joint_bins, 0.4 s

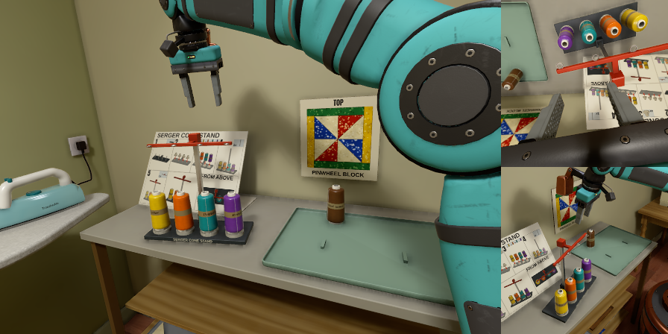R joints -42 11 60 -12 99 47, 616 439 376, 26 -4 -97, 14 99 0, 60. Camera -54 282 379, 96 8 -25, 7 -100 -6

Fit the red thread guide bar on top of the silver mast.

done
